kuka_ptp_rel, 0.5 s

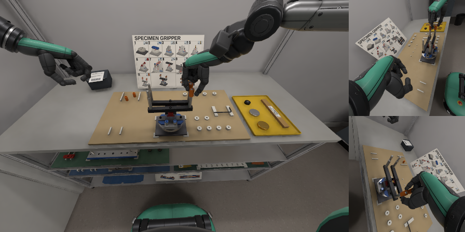R joints 137 54 -115 120 101 -49 21, 462 -81 229, 0 2 -100, 71 70 2, 11, tips 15 29 124, 15 65 126, 6 44 73, -10 41 64, -22 40 59. L joints 117 74 -95 95 127 -74 -18, 480 272 248, -24 -24 -94, -70 71 0, 4, tips 18 -33 106, 18 -61 108, 6 -43 74, -10 -40 66, -22 -39 60. Torso joints 226. Base. Head -3 40. Camera 147 -4 455, 67 -4 -75, -5 -100 1

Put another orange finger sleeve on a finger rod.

R: GRIP(11.0)
R: SET_ring({ring_x 0.0, ring_y -0.6, ring_z 1.1})
L: GRIP(59.6)
L: SET_thumb({thumb_x -1.9, thumb_y 39.9, thumb_z 18.0})
L: SET_index({index_x -2.7, index_y -39.4, index_z 17.4})
